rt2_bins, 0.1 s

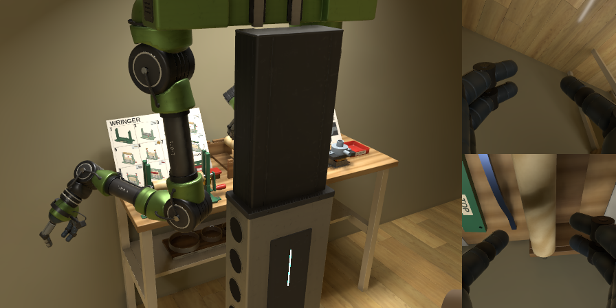R 705 -336 154, 34 0 -94, 0 100 0, 58, tips 0 -38 145, 12 37 147, -12 37 147. L 332 502 75, 23 25 -94, -47 87 12, 40, tips 0 29 145, 12 -28 146, -12 -28 146. Base. Camera -869 536 840, 81 -43 -40, -46 -89 1

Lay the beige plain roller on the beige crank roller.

0 129 128 127 128 128 128 138 128 128 128 128 128 128 128 128 128 128 128 128 128 128 128 174 128 128 128 128 128 128 128 128 128 128 128 128
